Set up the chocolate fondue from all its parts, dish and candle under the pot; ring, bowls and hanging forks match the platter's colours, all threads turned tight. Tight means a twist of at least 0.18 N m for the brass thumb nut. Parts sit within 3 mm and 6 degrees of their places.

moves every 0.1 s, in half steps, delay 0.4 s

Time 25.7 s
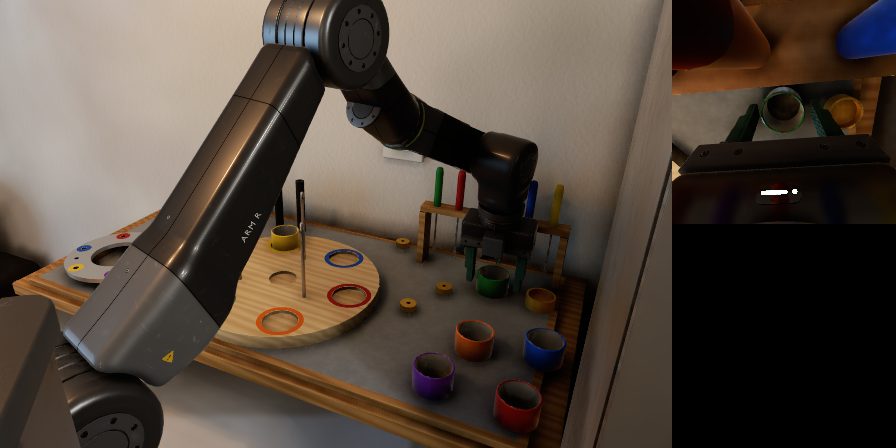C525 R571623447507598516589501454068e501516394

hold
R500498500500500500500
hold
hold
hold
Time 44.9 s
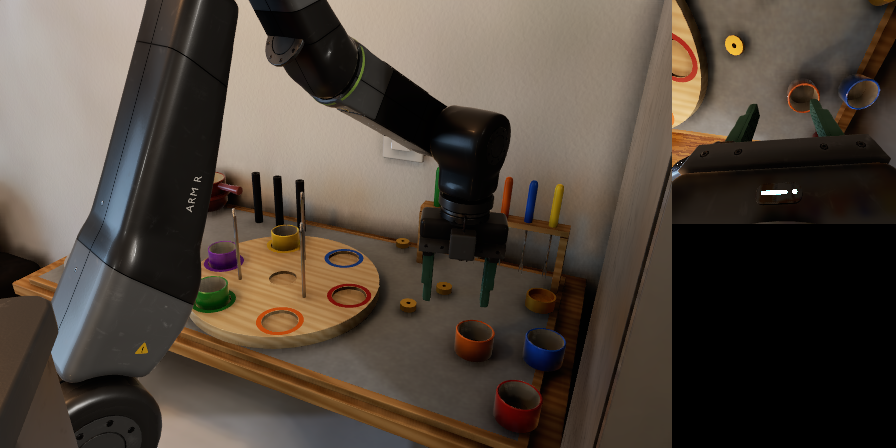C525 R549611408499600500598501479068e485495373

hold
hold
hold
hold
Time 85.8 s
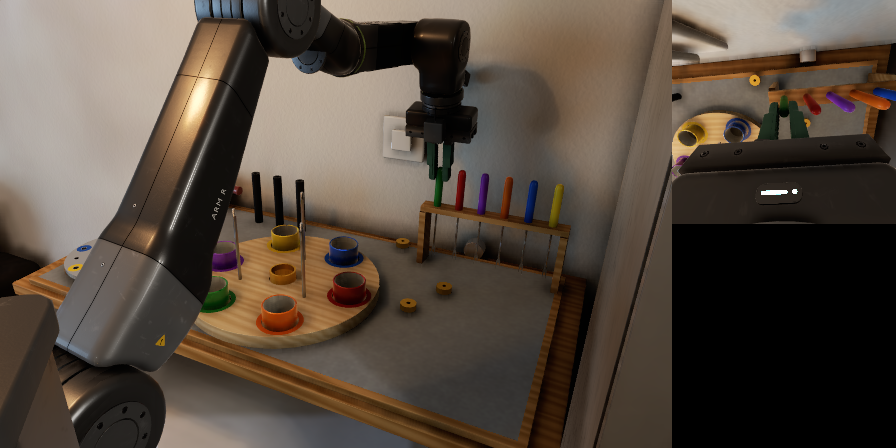C525 R550585475508598515589500454013e484509398

R499482496
R499462496
R499434498
R499412498
R497402497
R499404496500504500500
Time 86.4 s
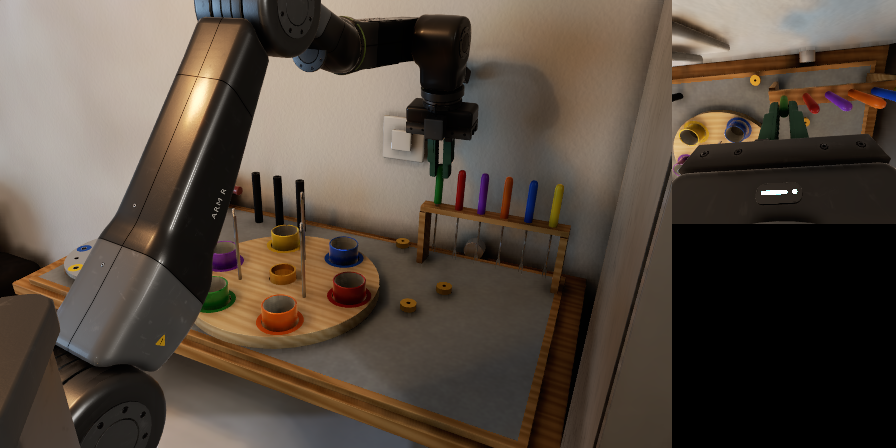C525 R550581475508598516589500454013e484508398

R503428497501522502500
R508456499502544506500
R514478499503562507500
R516492498505574507500
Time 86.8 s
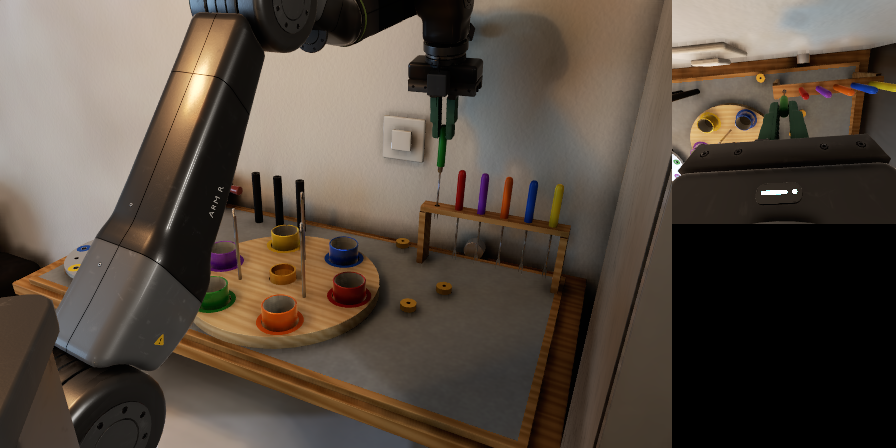C525 R550560475508598515588500453013e483507397

R516498496505580507500
R517500495507582506500
R522502496508582503500
R522504496508580503500
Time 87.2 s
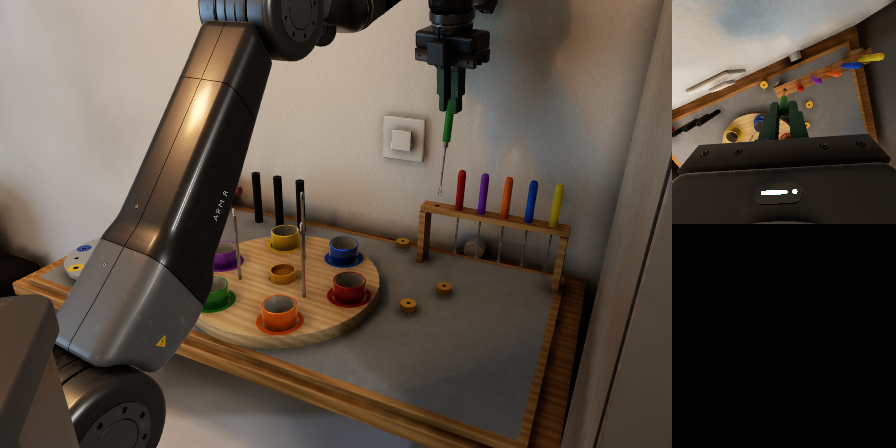C525 R554554475510599514559505420013e485510399

R526508496510580503500
R534514493511578500500
R545526484511558500500
R556538478509536501500
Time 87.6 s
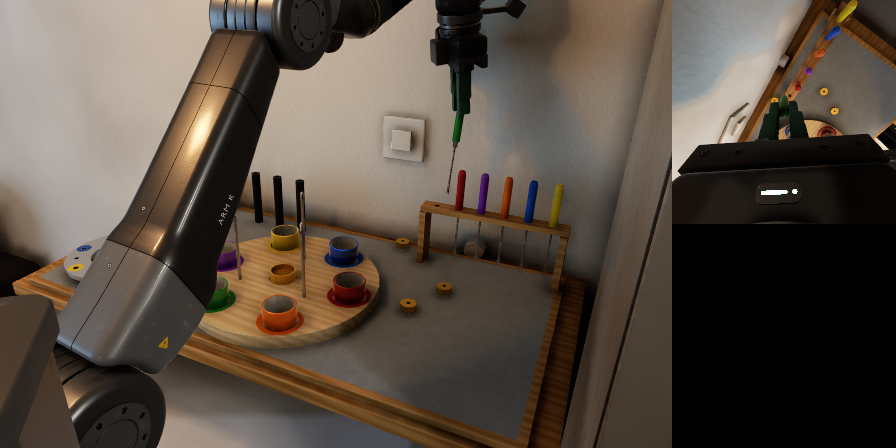C525 R558555474514598511501511401013e487513402

R557548480506518500500
R548554485506504498500
R529556493504500499500
R513554501
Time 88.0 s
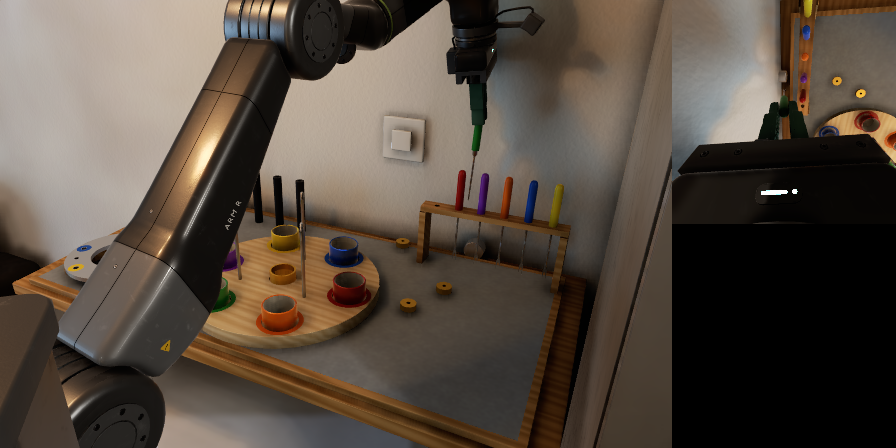C525 R567560473517598511460517410013e490515402

R506546504
R503534503
R500516500
hold
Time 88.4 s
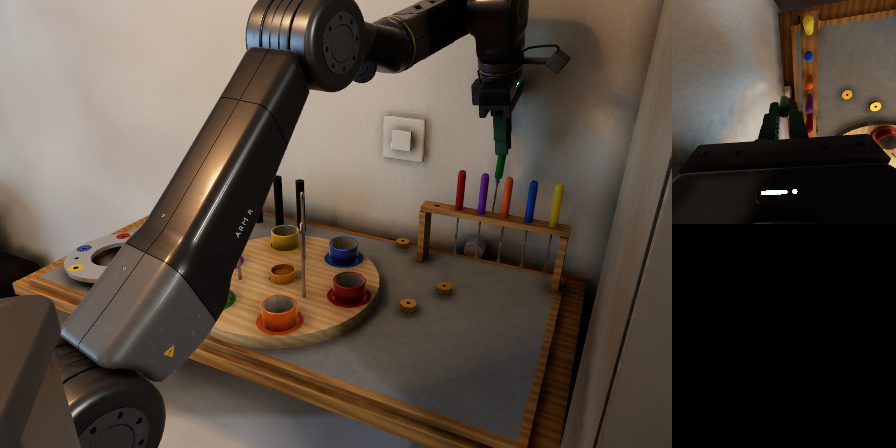C525 R576573471518597513455520413013e496518401

hold
hold
R497504499
R497510499
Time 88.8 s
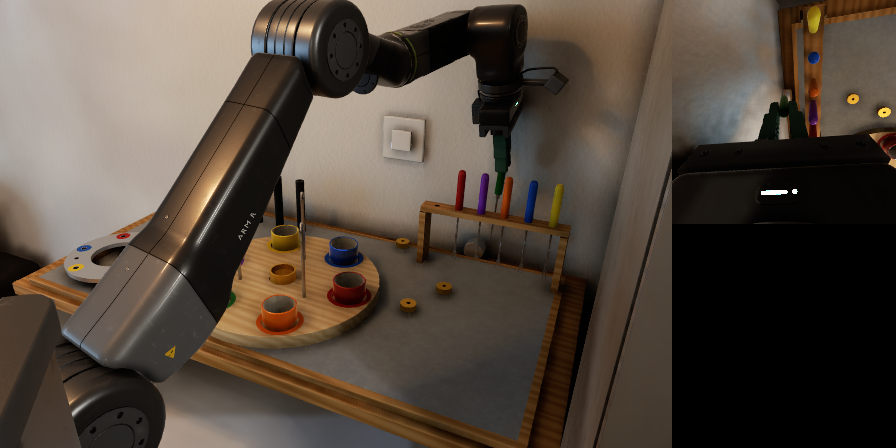C525 R577579472518597513455520413013e497519402

R496518500
R496524500
R494524500
R490518502
R484508504
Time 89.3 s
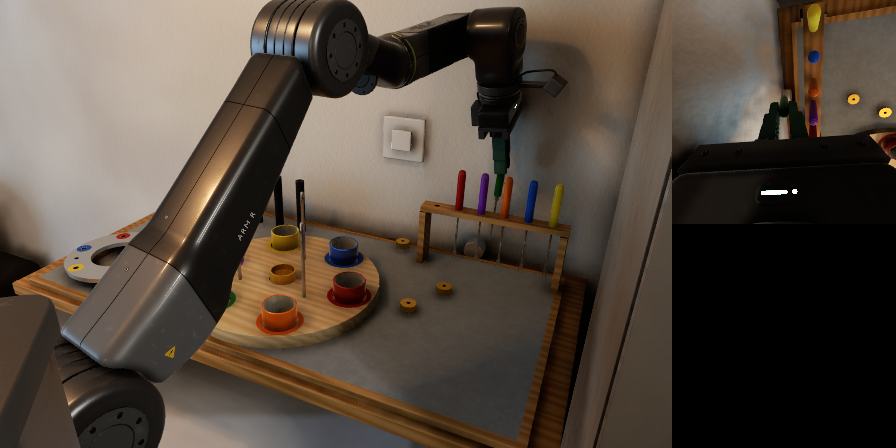C525 R577580472518597513455520413013e497520402

R481502505
R477498507
R476498509
R476496509
